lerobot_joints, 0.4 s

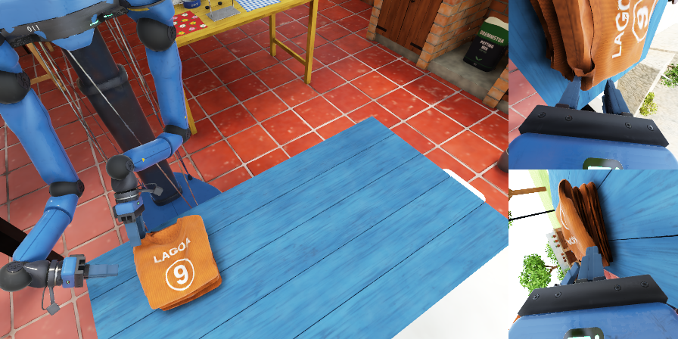R joints 24 12 97 65 -104 -166, 526 -203 874, 27 84 -47, -15 -45 -88, 0. L joints -48 7 115 -19 -83 -66, 473 -110 881, 64 -23 -73, 69 -25 68, 44. Torso joints 598. Base. Camera 1003 53 1676, -56 26 -79, 51 86 -7
{"right_j1.pos": 24.3, "right_j2.pos": 11.8, "right_j3.pos": 96.6, "right_j4.pos": 64.7, "right_j5.pos": -104.2, "right_j6.pos": -166.4, "right_grip.pos": 0, "left_j1.pos": -47.7, "left_j2.pos": 7.0, "left_j3.pos": 115.2, "left_j4.pos": -18.7, "left_j5.pos": -82.8, "left_j6.pos": -66.5, "left_grip.pos": 47, "t1.pos": 597.5, "forward.pos": 0.0, "left.pos": 0.0, "turn_left.pos": 0.0}

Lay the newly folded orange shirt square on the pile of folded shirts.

{"right_j1.pos": 24.3, "right_j2.pos": 11.8, "right_j3.pos": 96.6, "right_j4.pos": 64.7, "right_j5.pos": -104.2, "right_j6.pos": -166.4, "right_grip.pos": 0, "left_j1.pos": -47.2, "left_j2.pos": 8.6, "left_j3.pos": 114.4, "left_j4.pos": -17.2, "left_j5.pos": -86.7, "left_j6.pos": -67.1, "left_grip.pos": 33, "t1.pos": 597.5, "forward.pos": 0.0, "left.pos": 0.0, "turn_left.pos": 0.0}
